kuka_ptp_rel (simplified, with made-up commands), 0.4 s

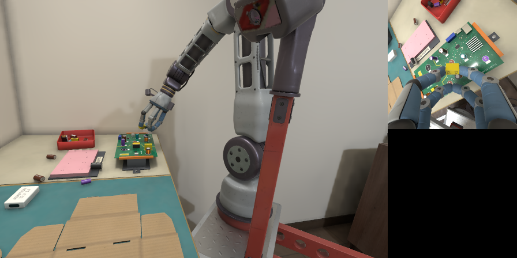R joints 23 4 125 38 52 36, 749 -48 903, 28 41 -87, 17 -91 -38, 20, tips 18 -17 147, 18 19 147, -18 5 142, -18 -6 143. Torso joints 226. Base. Camera 224 591 1129, 43 -87 -26, -88 -46 8

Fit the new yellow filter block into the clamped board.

PTP_REL {A1 -14.36, A2 1.74, A3 -4.71, A4 -13.25, A5 7.91, A6 49.17}
GRIP(5.1)
